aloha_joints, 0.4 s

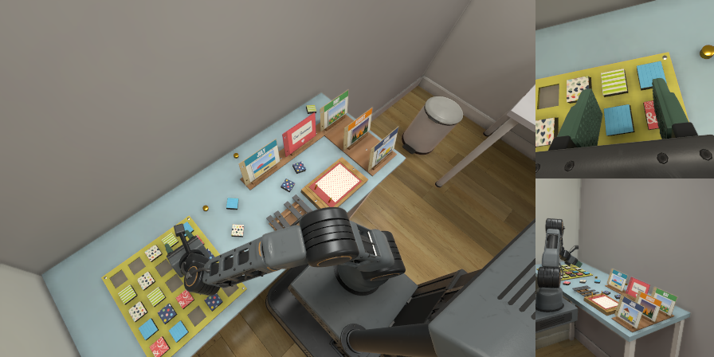R joints -55 33 101 -81 46 -59, 480 374 85, 83 -6 -56, -7 -100 0, 56. Torso joints 392. Base. Camera 143 387 920, 34 -37 -86, -68 -73 5
[-0.968, 0.576, 1.767, -1.418, 0.805, -1.028, 0.59, 0.392, 0.000, 0.000, 0.000]

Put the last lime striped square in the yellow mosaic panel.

[-0.846, 0.369, 1.872, -1.294, 0.836, -1.170, 0.59, 0.392, 0.000, 0.000, 0.000]
